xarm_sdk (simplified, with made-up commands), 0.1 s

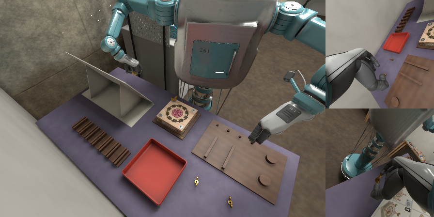R 129 -428 60, -1 1 -100, -4 100 1, 19, tips 17 23 107, 17 69 108, 6 44 64. L 533 161 225, 0 0 -100, -67 74 0, 17, tips 17 -25 106, 17 -69 108, 6 -44 74. Base. Camera 830 -54 656, -61 -18 -77, -25 97 -3
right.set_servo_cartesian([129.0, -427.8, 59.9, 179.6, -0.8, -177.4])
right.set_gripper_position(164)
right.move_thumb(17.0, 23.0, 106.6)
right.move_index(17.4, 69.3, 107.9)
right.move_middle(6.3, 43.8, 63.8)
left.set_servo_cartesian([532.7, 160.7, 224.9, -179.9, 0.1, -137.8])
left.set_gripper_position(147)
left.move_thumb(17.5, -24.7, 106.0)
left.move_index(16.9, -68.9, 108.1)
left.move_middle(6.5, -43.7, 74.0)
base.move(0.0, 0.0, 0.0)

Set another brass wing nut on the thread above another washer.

right.set_servo_cartesian([160.5, -391.4, 84.7, 177.2, -4.1, -179.6])
right.set_gripper_position(35)
right.move_thumb(17.1, 26.0, 105.3)
right.move_index(17.6, 64.5, 106.1)
right.move_middle(6.3, 43.8, 63.0)
left.set_servo_cartesian([533.4, 160.5, 224.4, -179.9, 0.1, -137.8])
left.set_gripper_position(151)
left.move_thumb(17.4, -24.6, 106.0)
left.move_index(16.6, -68.9, 108.1)
left.move_middle(5.7, -43.9, 73.6)
